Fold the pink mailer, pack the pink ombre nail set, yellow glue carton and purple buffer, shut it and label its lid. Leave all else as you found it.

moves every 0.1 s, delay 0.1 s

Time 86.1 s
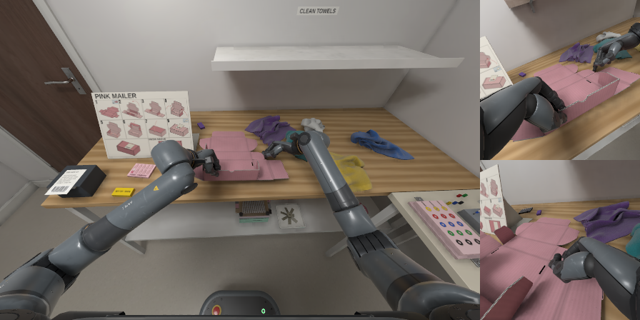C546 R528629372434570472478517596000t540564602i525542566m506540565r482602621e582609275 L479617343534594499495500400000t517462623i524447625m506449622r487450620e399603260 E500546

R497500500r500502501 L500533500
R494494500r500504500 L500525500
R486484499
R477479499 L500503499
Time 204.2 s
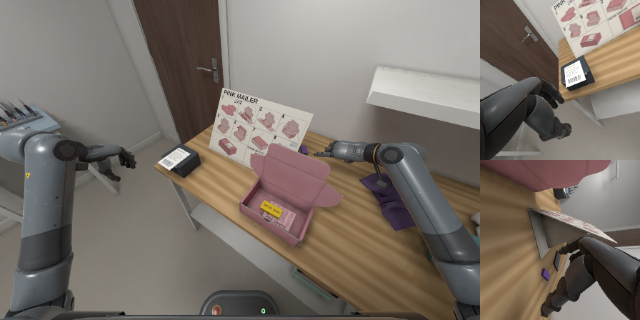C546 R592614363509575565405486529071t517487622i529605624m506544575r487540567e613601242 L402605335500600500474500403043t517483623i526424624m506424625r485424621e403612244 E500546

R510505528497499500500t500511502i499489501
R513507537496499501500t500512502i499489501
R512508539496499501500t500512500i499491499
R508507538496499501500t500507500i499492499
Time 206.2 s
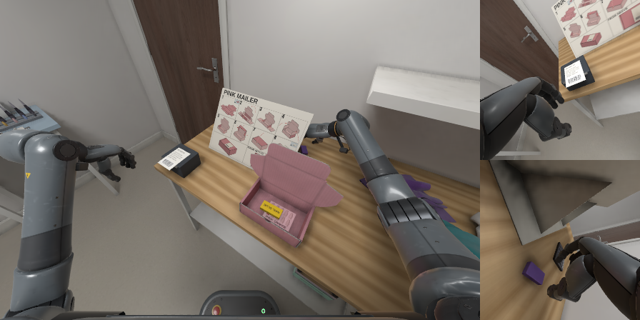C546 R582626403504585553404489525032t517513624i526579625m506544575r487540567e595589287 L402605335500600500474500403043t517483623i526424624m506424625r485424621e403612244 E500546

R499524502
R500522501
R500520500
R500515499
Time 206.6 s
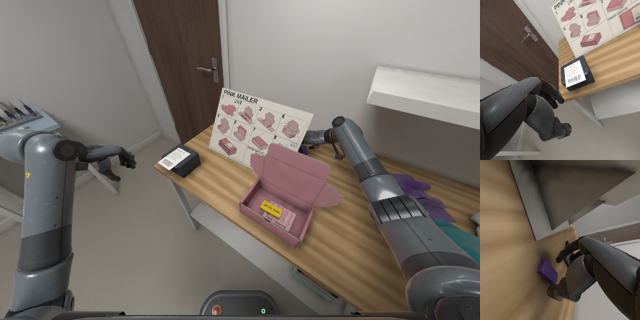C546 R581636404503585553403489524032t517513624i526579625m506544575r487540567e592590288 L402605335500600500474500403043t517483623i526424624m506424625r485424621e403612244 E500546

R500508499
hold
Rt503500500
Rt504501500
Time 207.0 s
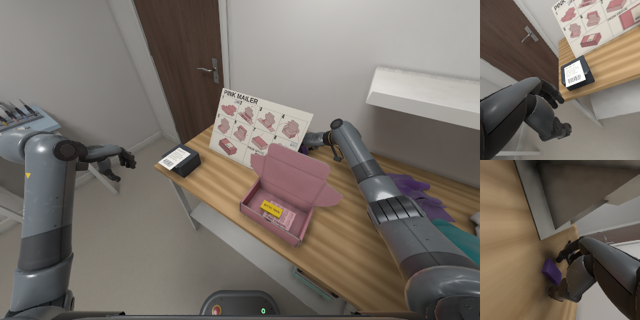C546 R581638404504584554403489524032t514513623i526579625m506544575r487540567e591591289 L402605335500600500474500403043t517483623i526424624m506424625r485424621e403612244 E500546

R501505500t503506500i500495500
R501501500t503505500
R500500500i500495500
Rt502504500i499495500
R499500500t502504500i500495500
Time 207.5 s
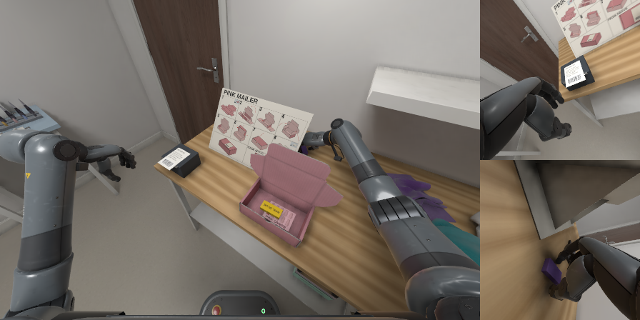C546 R582637404504585553403490524027t515516623i526575625m506544575r487540567e591591288 L402605335500600500474500403043t517483623i526424624m506424625r485424621e403612244 E500546

R500500500500500501500t502504500i500495500
R500500500t501504500i499495500
Rt501504500i500495500
Rt501504500i500495500
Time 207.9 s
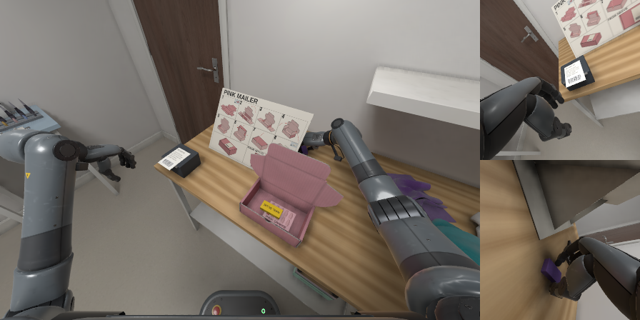C546 R581637404503585553404489524021t516519623i525569625m506544575r487540567e591590289 L402605335500600500474500403043t517483623i526424624m506424625r485424621e403612244 E500546

Rt501504500i500495500
Rt500504500i499495500
Rt501501500i500497500
R500493500t501503500i500497499m500500499
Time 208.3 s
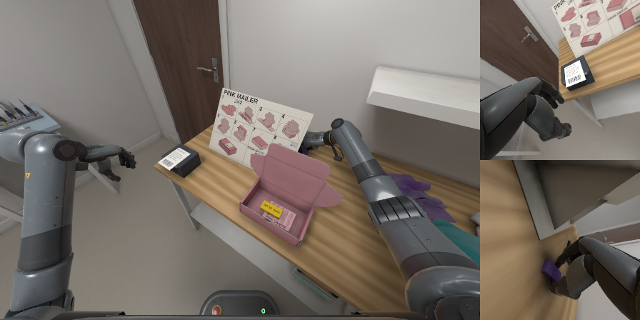C546 R581637404503585553404489524015t516522623i525564625m506544575r487540567e591591288 L402605335500600500474500403043t517483623i526424624m506424625r485424621e403612244 E500546

R500481500t501507499i499493498m500500497r500500497
R504471497t501506499i500495498
R511469492t500506499m500500497r500500497
R519474485501501500500m500500497r500500497
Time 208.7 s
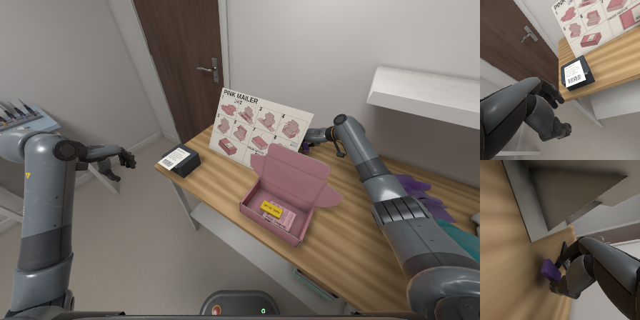C546 R582630403503585553404489524014t517523624i525562625m506544573r487540565e594590287 L402605335500600500474500403043t517483623i526424624m506424625r485424621e403612243 E500546

R526481478503502500500m500500497r500500497
R529487472504502500500t501506499i499494499m500500497
R527488468504502500500t502507499i500493499m500500497r500501498
R518488465504502499500t502508499i500492498m500500497r500501498
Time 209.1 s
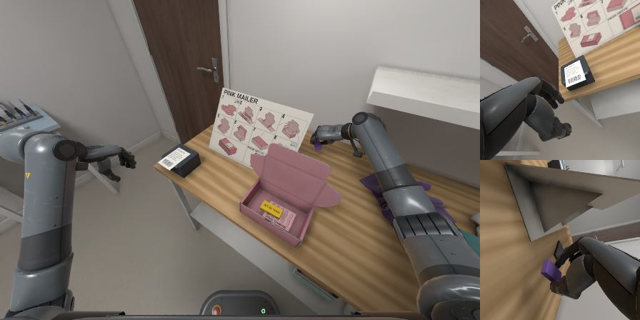C546 R592621394505583556404488526014t516523623i525563625m506544569r487540561e603592277 L402605335500600500474500403043t517483623i526424624m506424625r485424621e403612244 E500546

R508489461504502499500t502509498i499491497m500500497r500501498
R498490459504501500500t501510498i499490497m500500497r500501498
R490491460504501500500t502511498i499490497r500501498
R487492462504501499500m500501498r500501498
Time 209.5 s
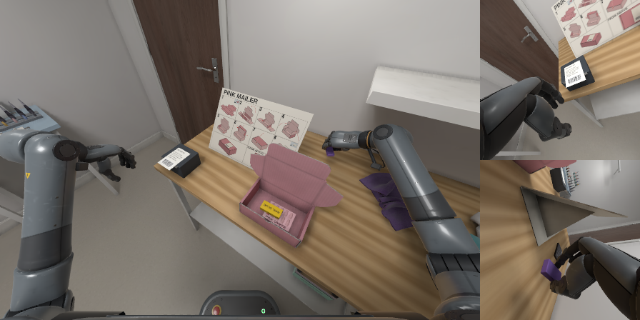C546 R597616378507579561405487528013t516523623i525562625m506544565r487542559e611597258 L402605335500600500474500403043t517483623i526424624m506424625r485424621e403612244 E500546

R487493466503501499500
R491495476502501500500i499489496
R496498489
Rt502509498i499491497
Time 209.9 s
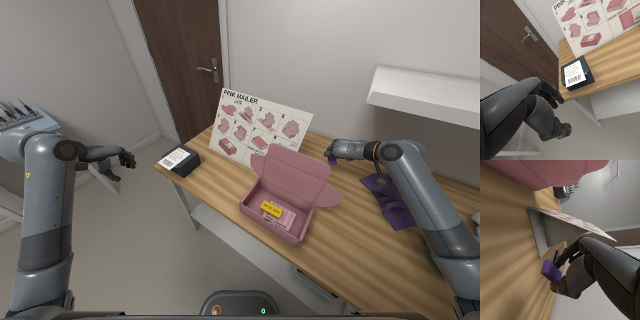C546 R592613364509576565405487529014t516524623i525562625m506545563r486543557e613600243 L402605335500600500474500403043t517483623i526424624m506424625r485424621e403612244 E500546

Rt502506499i500495498
Rt502505499i500496499m500499502r500500501
Rm500499503r500499502
hold
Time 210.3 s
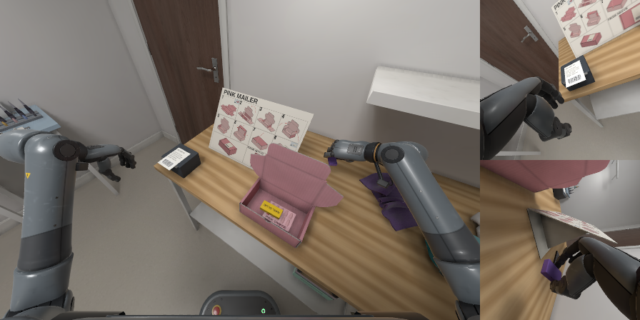C546 R592613363509576565405486529014t516523623i525563625m506545564r486543557e613600242 L402605335500600500474500403043t517483623i526424624m506424625r485424621e403612244 E500546

Ri499494498m500500502r500499502
R501500500
hold
hold
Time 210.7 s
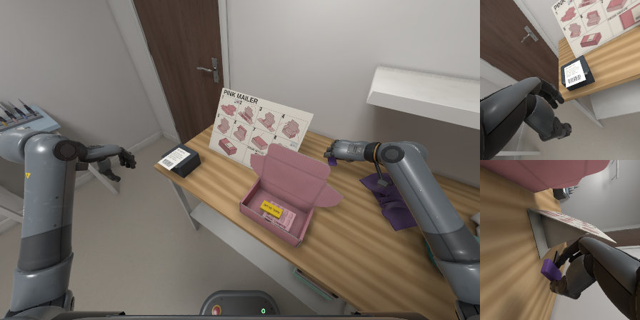C546 R592613363509576565405486529014t516523623i525563625m506544567r487541559e613600242 L402605335500600500474500403043t517483623i526424624m506424625r485424621e403612244 E500546

hold
B499500497
B494500488
R500499499501500500500 B488500475
R501499497 L501498499 B481501461
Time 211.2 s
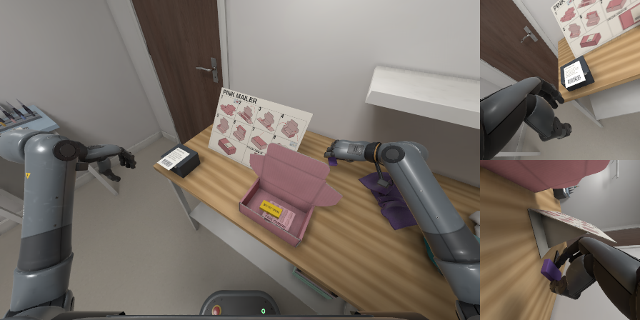C546 R592613363509576565405487529014t516523623i525563625m506544567r487541560e613600242 L402606335500600499474500403043t517483623i526424624m506424625r485424621e403612243 E500546

L502498498 B476501450
R502499498 L502499499 B471502441
R501499499 B467502434
B464502429
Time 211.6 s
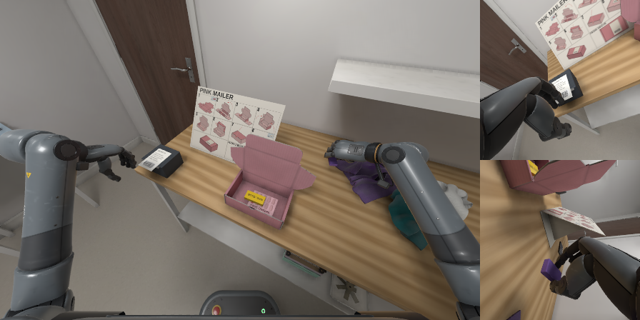C546 R592613363509575565405486529014t516523623i525563625m506544567r487541560e613600241 L402605335500600499474500403043t517483623i526424624m506424625r485424621e403612244 E500546

B462502426
R500499498 L500499499 B462503424
B463503425
B464503429
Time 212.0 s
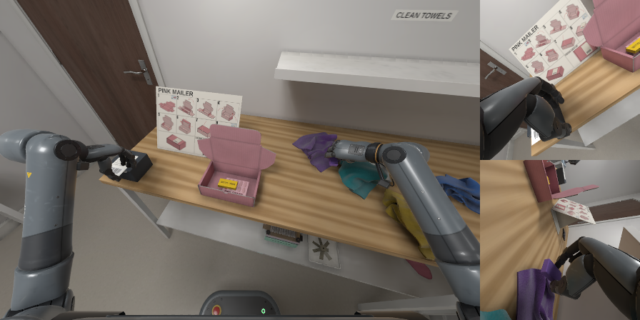C546 R592613363509575565405486529014t516523623i525563625m506544567r487541560e613600242 L402605335500600500474500403043t517483623i526424624m506424625r485424621e403612244 E500546

B467502436
B471502444
R499500501 B476501453
R499501502 L499501501 B481501463
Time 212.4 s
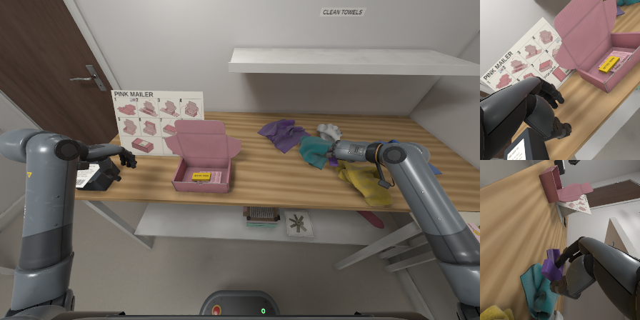C546 R592613363509575566405486529014t516523623i525563625m506544567r487541560e613600242 L402605335500600500474500403043t517483623i526424624m506424625r485424621e403612245 E500546

R498501502 B488501476
L499501500 B494500488
R498500502 L498501500
hold
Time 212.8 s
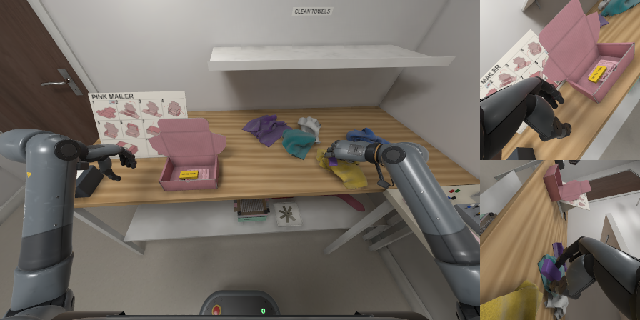C546 R592613363509575566405486529014t516523623i525563625m506544567r487541560e613600242 L402605335500600500474500403043t517483623i526424624m506424625r485424621e403612244 E500546

hold
hold
hold
hold
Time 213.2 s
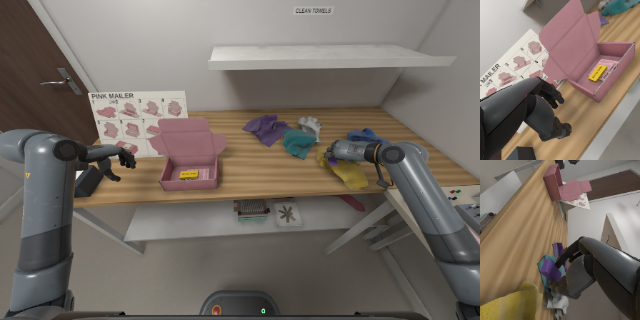C546 R592613363509575565405486529014t516523623i525563625m506544567r487541560e613600242 L402605335500600500474500403043t517483623i526424624m506424625r485424621e403612244 E500546

hold
hold
hold
R482500499
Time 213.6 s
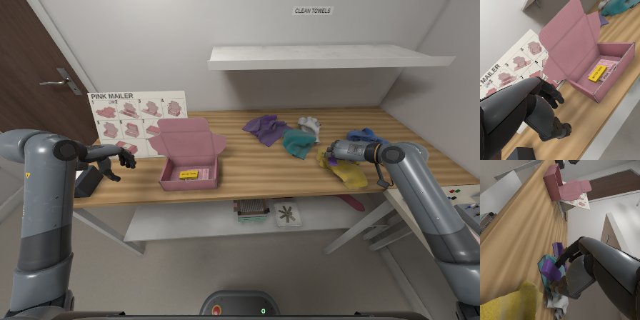C546 R592613363509575565405486529014t516523623i525563625m506544567r487541560e613600242 L402605335500600500474500403043t517483623i526424624m506424625r485424621e403612244 E500546

R464500499499499500500
R451501498498499500500
R447501498498499500500
R446501498
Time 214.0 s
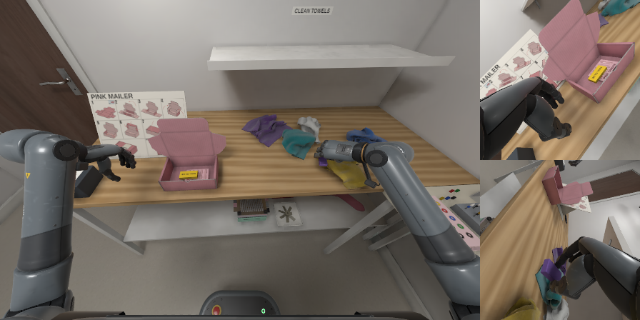C546 R579613363508576564405487528014t516523623i525563625m506544567r487541560e611602243 L402605335500600500474500403043t517483623i526424624m506424625r485424621e403612244 E500546

R447500498499499501500e486511514
R447500498498498501500e483512516
R446501498e482512518
R447502498499499500500e481511519
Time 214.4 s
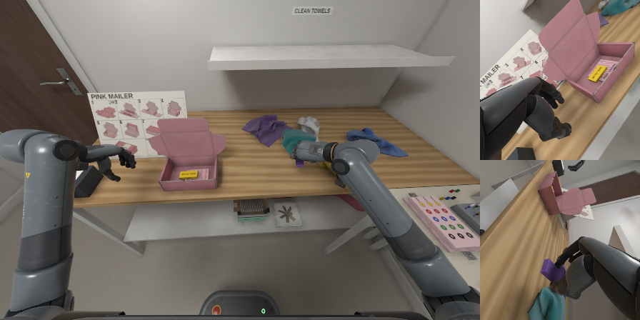C546 R556613361507578562405487527014t516523623i525563625m506544567r487541560e605606249 L402605335500600500474500403043t517483623i526424624m506424625r485424621e403612244 E500546

R447501498498499500500e479511520
R447500498498498501500e476510521
R447501498
R446501497499499500500
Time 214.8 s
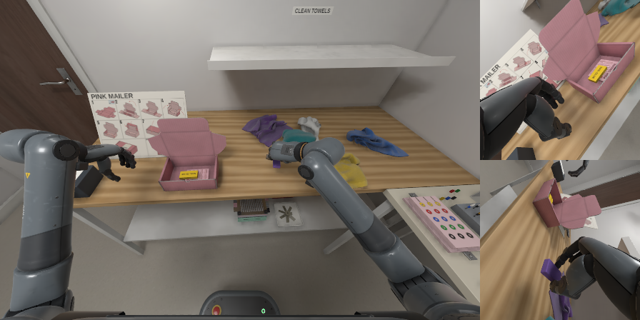C546 R533614360506579561404487526014t516523623i525563625m506544567r487541560e596611258 L402605335500600500474500403043t517483623i526424624m506424625r485424621e403612244 E500546

R446501498498499500500
R447501498498499501500
R447501498498499501500
R447501498498498500500e465503519
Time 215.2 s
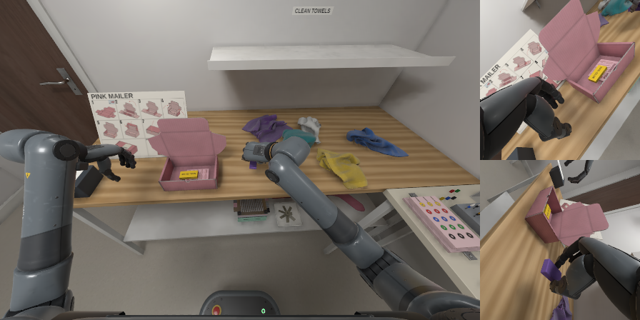C546 R509614359505581559404488525014t516523623i525563625m506544567r487541560e584613267 L402605335500600500474500403043t517483623i526424624m506424625r485424621e403612244 E500546

R447501498
R447501497499499500500
R446500497498499501500t500506499
R446500498t500507499i499494499e475487524
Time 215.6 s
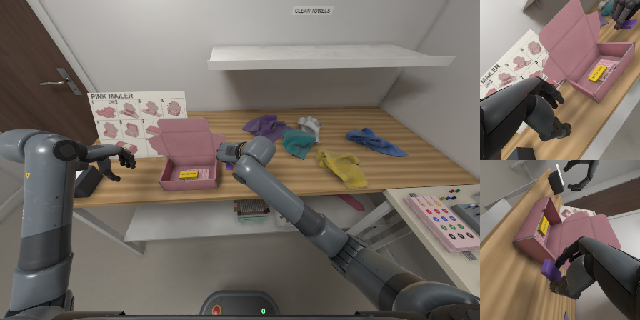C546 R486615358504582557403489523014t516523623i525563625m506544567r487541560e569614275 L402605335500600500474500403043t517483623i526424624m506424625r485424621e403612244 E500546

R447500498499499501500t501506499i500495499e485477531
R448501498499498501500t501507499i499493498r500500499e486471534
R449501498498498501500t502508499m500500499e482469533
R454500498t502509498i500491497m500500498r500501498e481470529
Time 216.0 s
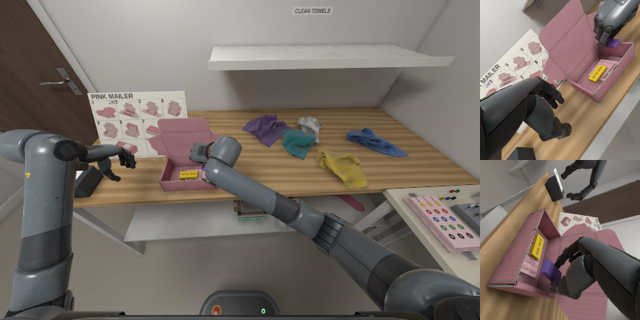C546 R463615357503584555403489522014t516524623i525563625m506544567r487541560e559606287 L402605335500600500474500403043t517483623i526424624m506424625r485424621e403612244 E500546

R463500499499499501500t502510498i499490497m500500497r500501498e483474522
R479500499t502511498i499489497e490484512
hold
Rt502509498i499491497
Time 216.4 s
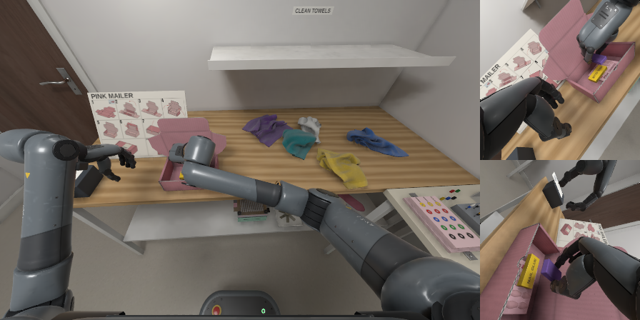C546 R447615356502584553403489521013t516524623i525562625m506544564r486542557e552595296 L402605335500600500474500403043t517483623i526424624m506424625r485424621e403612244 E500546

Rt502506499i500494498
R500502500t502505499i500495498m500500501r500500501
R498511501m500500502r500499502
R497520501m500500503
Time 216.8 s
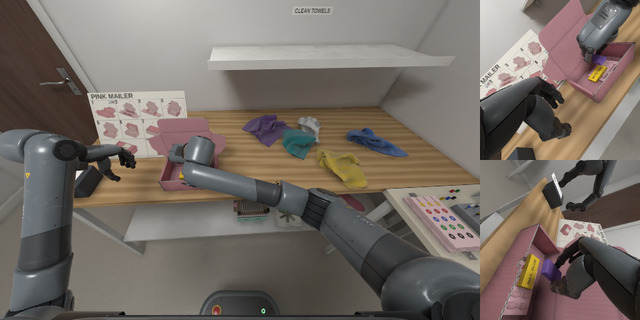C546 R447616356501585553403488521014t516523623i525563625m506544564r486542557e552595296 L402605335500600500474500403043t517483623i526424624m506424625r485424621e403612244 E500546

R498524501
R499523500500501500500
R500522500
R501519500500500500500
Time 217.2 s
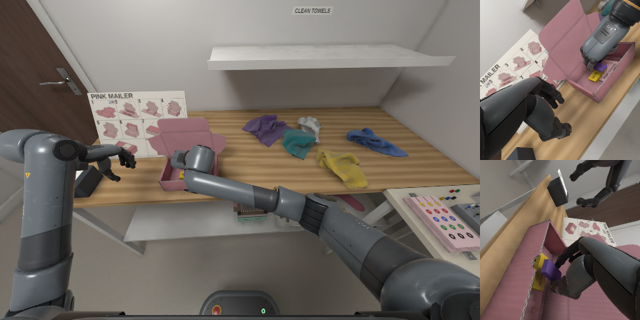C546 R446625356502585553403489521014t516523623i525563625m506544567r487541559e551598294 L402605335500600500474500403043t517483623i526424624m506424625r485424621e403612244 E500546

R501511500
R500503500
Rt502507499r500500501
Rt502508499i500493498m500500499r500501500
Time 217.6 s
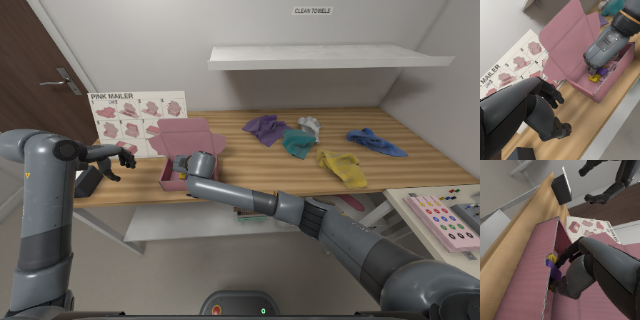C546 R446630356502585553403488521014t516523623i525563625m506544567r487541559e551599293 L402605335500600500474500403043t517483623i526424624m506424625r485424621e403612244 E500546

Rt501506499i499494499
Rt501502500i500498500r500500499
Rt500499500i500501500m500500501r500499500
Rt500499500i500502500m500500501
Rt500498500i500502500
Rt500497500i500503500
Rt500496500i500504500
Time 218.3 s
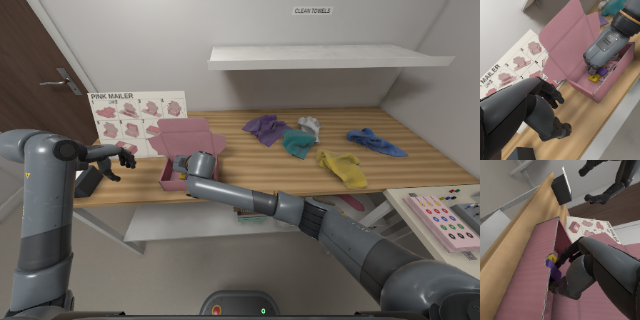C546 R446630356501585553403488521016t515521623i525564625m506544567r487541559e551599293 L402605335500600500474500403043t517483623i526424624m506424625r485424621e403612244 E500546

Rt501495500i501505500
Ri500505500
Rt501496500
R500499500t501499500
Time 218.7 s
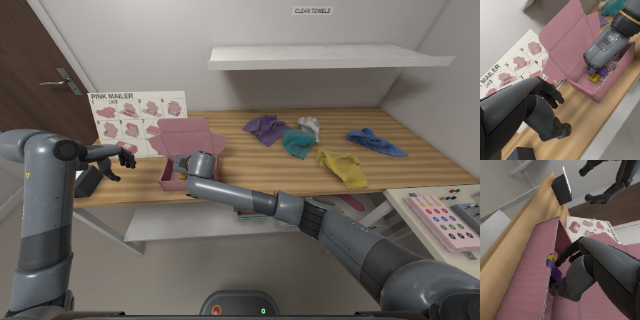C546 R446630356502585553403488521023t516517623i525568624m506544567r487541559e551599293 L402605335500600500474500403043t517483623i526424624m506424625r485424621e403612244 E500546

R500488500t500501500
R500475500t500502500
R501467497t500504500i500502500m500500503r500499503
R501465493m500499505r500499505e505484512
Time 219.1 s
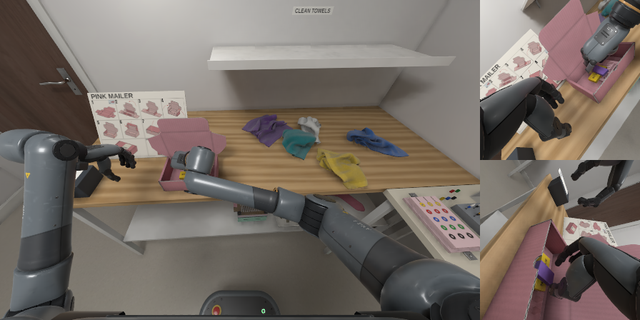C546 R446623356502585553403488521023t516518623i526570625m506544567r487541559e551598294 L402605335500600500474500403043t517483623i526424624m506424625r485424621e403612244 E500546

R501472487m500500505r500499506e508483513
R501483483t501501500m500500504e508490507
R501493487m500500503r500500503
hold
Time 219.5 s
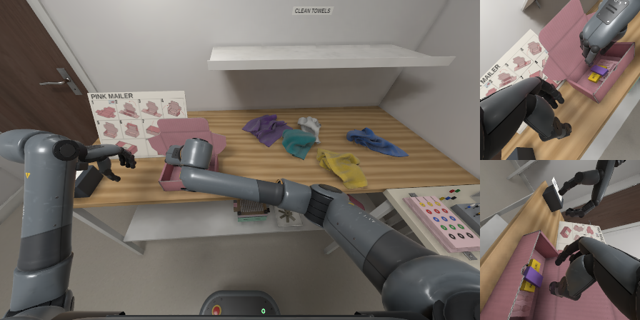C546 R447613350502585553403488521021t516520623i526572625m506544573r487540565e554593298 L402605335500600500474500403043t517483623i526424624m506424625r485424621e403612244 E500546

hold
hold
hold
hold
Rt500497501i500505501m500500504r500500501
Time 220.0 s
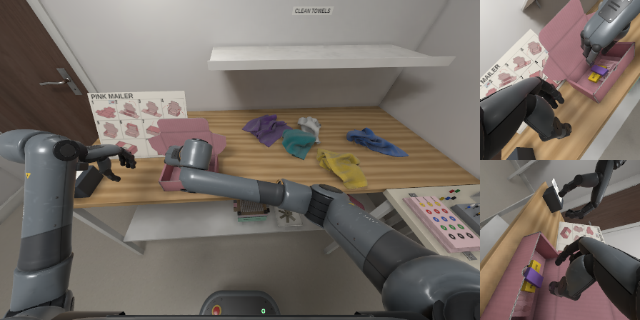C546 R447613350502585553403489521021t517520623i526572625m506544574r487540567e554593298 L402605335500600500474500403043t517483623i526424624m506424625r485424621e403612244 E500546

Rt500487502i501515502m500504521r500499513
Rt500475501i503527501m500525542r500513540
Rt500472498i503527498m500549543r497544552
Rt500479496i502518496m500557527r495561539
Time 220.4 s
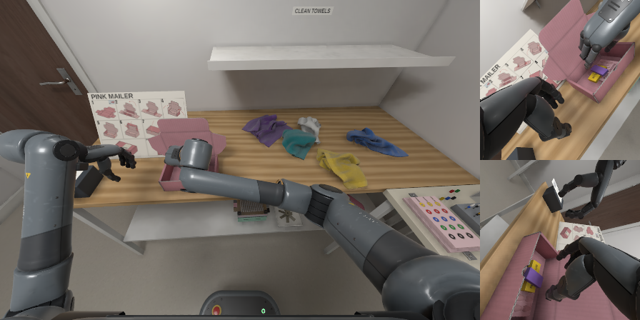C546 R447613350502585553403489521056t517502625i528594627m506555608r487543595e554593298 L402605335500600500474500403043t517483623i526424624m506424625r485424621e403612244 E500546

Rm500535510r496549515
Rm500520500r497528500
Rm500508499r499513498
hold
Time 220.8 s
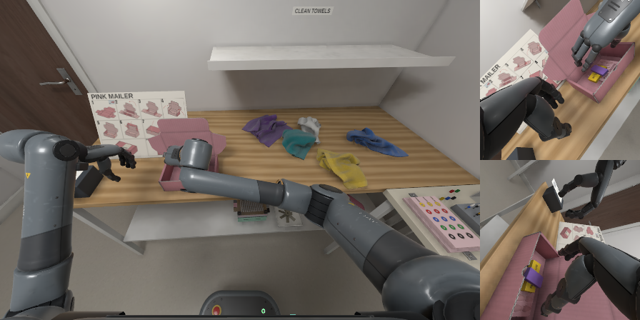C546 R447613350502585553403489521096t517487622i529601625m506604625r482602622e554593298 L402605335500600500474500403043t517483623i526424624m506424625r485424621e403612244 E500546

hold
hold
R514499502495503504500t500505502i500501500m500499500r500499500 L508501501500499500500t500499500m500501500r500502500
R529498503490506508500t500514502i500495500m500493500r501493500 L516503501500498499500t500495500i500504500m500505500r500505500
R539498504487507511500t500518502i499490500m500488500r501488500 L523504502500497499500r500505500
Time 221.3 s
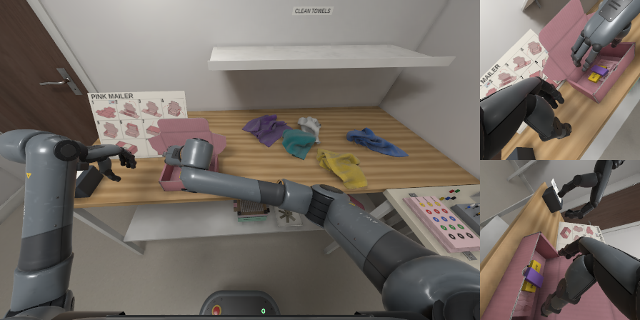C546 R449613350501586551404487523096t517487622i529601625m506607624r482607621e556593297 L403606335501600500475500403042t517483623i526424624m506424625r485424621e404612244 E500546

R541497505487507511500i499490499m500488500r501489500 L527504502500496498500i500504500m500505500r500506500
R541498505486507511500t500510499i499491499m500488500r501489500 L528505503500495498500t500496500i500504500m500504500
R540498504486508511500t500510500i499490500m500488500r501489500 L527505503500495498500i500504500
R541498505486508511500i499494500m500488500r501489500 L528505503500496498500t500501500i500499500m500501500
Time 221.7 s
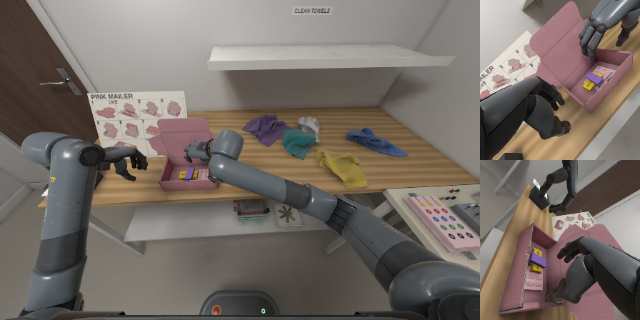C546 R465612352491594533410478537069t517506624i527590625m506593624r483593621e570598292 L413608336503600500481500402032t517478623i526428624m506430625r485431621e407615243 E500546

R541498505486507511500i499495500m500495500r500495500 L528505502500496498500t501493498i500503499m500503499
R541498505486507511500i500496500m500495500r500495500 L528505502500496498500t500499500i500501500m500501500
R541499505486508511500t500506499i500496500m500499500r500496500 L528505503500496498500t501494500i500503500m500502500
R540499507486508511500t500500499i500498500m500498500r500498500 L528505503500496498500t501488497i499507499m500503499
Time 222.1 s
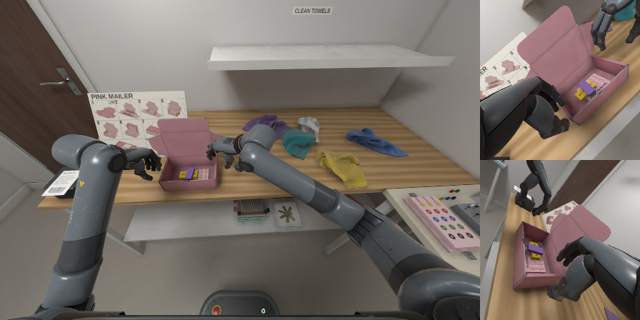C546 R483611353477596515419473552053t517513624i527582625m506583624r484583621e582601285 L426610337506600500487501401025t517473623i526431624m506433624r485431621e411617244 E500546

R539499509486508511500t500506500i500495500m500497500r500499500 L528505503499495498500t500501500i500500501m500499500
R537499512486508511500t500497500i500501500m500499500 L528505503499495499500t499505501i500499501
R535499515486507511500i500501500 L528506502500496499500t499508502
R534500518486507511500 L528506502500496498500
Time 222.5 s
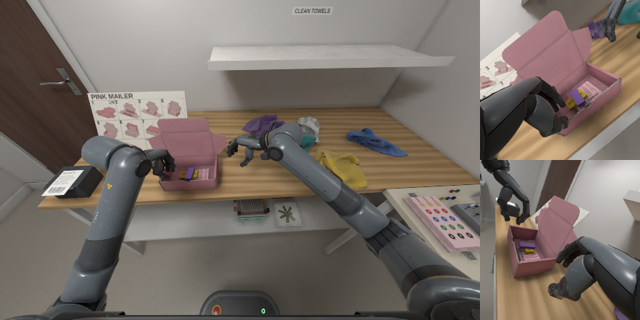C546 R499611357462593498431473567045t517517623i526578625m506580625r484581621e591602279 L438612339508600499494500400022t517471623i525433625m506433624r485431621e415619246 E500546

R533500520486508511500 L528505503500496498500
R532500523486508511500 L528505503500496498500
R530500525486508511500 L528506502500496498500
R528500528487508511500 L526507502500496498500
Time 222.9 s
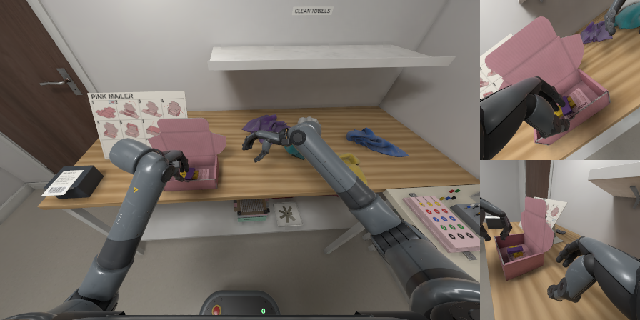C546 R513610365446583485443478579050t517513623i527580625m506580625r484581621e594600278 L450614340511599500500500400026t517474623i525432625m506432624r485431621e419620248 E500546

R526500530487507511500 L523508502500496498500
R526500531486507511500 L517512502
R526501532486508511500 L511516501500499499500
R526501532487508511500 L505517500
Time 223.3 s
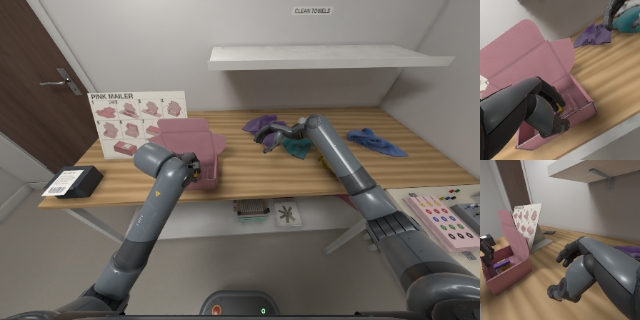C546 R524610378431568475455487588050t517513623i527580625m506580625r484581621e591597283 L460618341513599501506500400026t517474623i525432625m506432624r485431621e424622249 E500546

R525500531487508510500 L501515500
R523501527488507509500 L500515500
R519501523490506508500 L500513500
R511501513494504505500 L500508499
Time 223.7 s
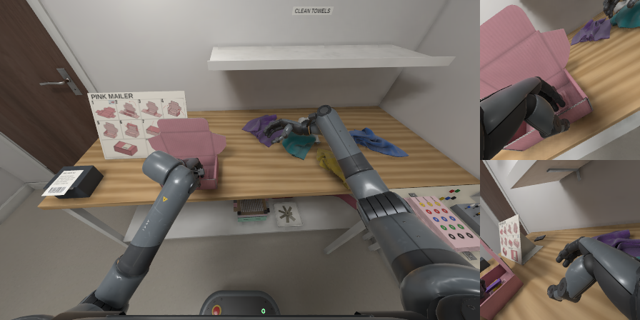C546 R534610391419551472466499594050t517513623i527580625m506580625r484581621e585590292 L461625341514599501506500400026t517474623i525432625m506432624r485431621e424623245 E500546

hold
L499500499
hold
hold
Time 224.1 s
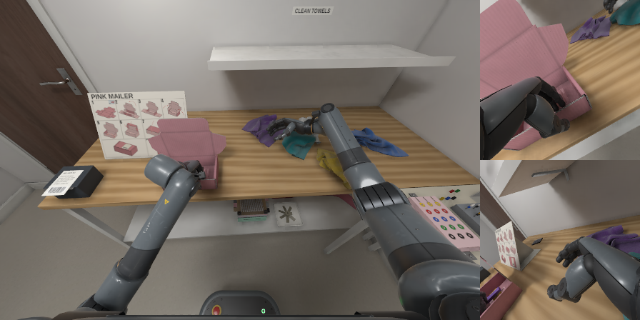C546 R537609394416546472469503595050t517513623i527580625m506580625r484581621e583587295 L461627341514599501506500400026t517474623i525432625m506432624r485431621e424623244 E500546

hold
R500501500
hold
hold
